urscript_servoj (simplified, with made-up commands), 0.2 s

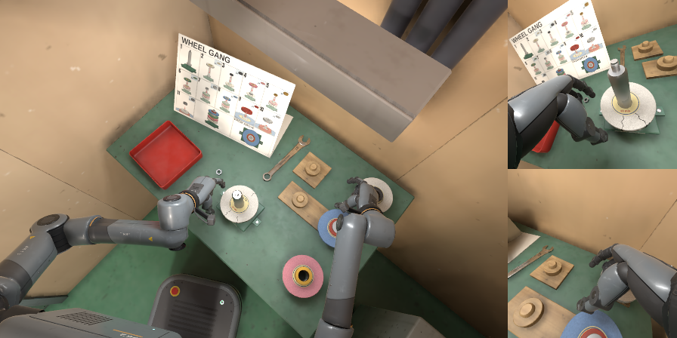R joints 3 51 6 93 57 -56 31, 585 -487 112, 16 41 -90, 91 -41 -2, 48, tips 17 2 124, 27 90 125, 6 44 75, -13 40 67. L joints 38 22 -65 111 11 -85 84, 487 -90 114, -3 -19 -98, -100 2 3, 49, tips 17 -2 124, 28 -91 125, 6 -43 75, -13 -40 66. Torso joints 710. Base. Camera 271 -280 1076, 33 9 -94, 21 -98 -2
right: servoj([0.0448, 0.8856, 0.1007, 1.6201, 0.9925, -0.9736, 0.5379])
right: rq_move(128)
right: set_thumb([0.017, 0.002, 0.124])
right: set_index([0.027, 0.090, 0.125])
right: set_middle([0.006, 0.044, 0.075])
right: set_ring([-0.013, 0.040, 0.067])
left: servoj([0.6718, 0.3920, -1.1370, 1.9430, 0.1984, -1.4848, 1.4599])
left: rq_move(126)
left: set_thumb([0.017, -0.002, 0.124])
left: set_index([0.028, -0.091, 0.125])
left: set_middle([0.006, -0.043, 0.075])
left: set_ring([-0.013, -0.040, 0.066])
set_torso([0.710])
set_base([0.000, 0.000, 0.0000])

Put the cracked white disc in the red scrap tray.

right: servoj([-0.0169, 0.8701, 0.0617, 1.7701, 0.9524, -0.9850, 0.5302])
right: rq_move(127)
right: set_thumb([0.017, 0.003, 0.124])
right: set_middle([0.006, 0.044, 0.074])
right: set_ring([-0.013, 0.040, 0.066])
left: servoj([0.6624, 0.4092, -1.1310, 1.9156, 0.2055, -1.4202, 1.4377])
left: rq_move(136)
left: set_thumb([0.017, -0.003, 0.124])
left: set_index([0.028, -0.091, 0.124])
left: set_middle([0.006, -0.044, 0.075])
left: set_ring([-0.013, -0.040, 0.067])
